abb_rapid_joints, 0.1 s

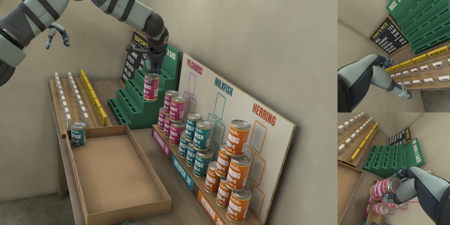R joints 138 11 -33 82 -53 -24 -27, 570 -322 297, -1 -1 -100, 82 57 -1, 46, tips 13 11 104, 18 69 106, 3 70 105, -11 64 102. L joints 144 29 42 110 48 -2 -15, 539 177 307, 0 0 -100, -100 0 0, 81, tips 13 10 103, 18 -89 104, 3 -89 105, -11 -90 102. Torso joints 778. Base. Camera -260 -990 669, 75 52 -42, 61 -79 11
T_ROB_R: MoveAbsJ [137.9,10.6,-33.3,82.1,-53.3,-24.1,-27.2], vmax, fine, tool0;
T_ROB_R: g_MoveTo 45.6;
T_ROB_R: Set_thumb [12.8,11.3,104.4];
T_ROB_R: Set_index [17.6,68.8,105.6];
T_ROB_R: Set_middle [2.7,70.2,105.4];
T_ROB_R: Set_ring [-11.0,63.9,102.0];
T_ROB_L: MoveAbsJ [144.1,29.1,41.6,110.0,47.9,-1.6,-14.9], vmax, fine, tool0;
T_ROB_L: g_MoveTo 80.6;
T_ROB_L: Set_thumb [12.6,10.3,103.3];
T_ROB_L: Set_index [17.7,-89.0,104.3];
T_ROB_L: Set_middle [3.4,-89.5,105.3];
T_ROB_L: Set_ring [-10.6,-90.1,102.1];
Set_torso [778.2];
Set_base [0.0,0.0,0.0];

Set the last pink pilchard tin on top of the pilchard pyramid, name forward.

T_ROB_R: MoveAbsJ [132.1,15.7,-27.6,64.3,-50.5,-31.4,-18.2], vmax, fine, tool0;
T_ROB_R: g_MoveTo 30.7;
T_ROB_R: Set_thumb [13.8,33.9,99.6];
T_ROB_R: Set_index [17.0,53.9,103.5];
T_ROB_R: Set_middle [3.1,63.0,104.4];
T_ROB_R: Set_ring [-10.7,61.8,101.5];
T_ROB_L: MoveAbsJ [144.1,29.0,41.6,110.0,47.9,-1.7,-14.9], vmax, fine, tool0;
Set_base [0.1,0.1,0.0];
